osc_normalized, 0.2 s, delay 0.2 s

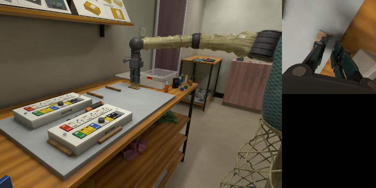R 590 -668 843, -1 0 -100, -61 -79 1, 22. Base. Camera 841 389 1138, -26 -91 -34, -97 25 5

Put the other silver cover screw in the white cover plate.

[0.001, 0.010, 0.001, -0.004, 0.000, 0.000, 0.61, 0.000, 0.000, 0.000]
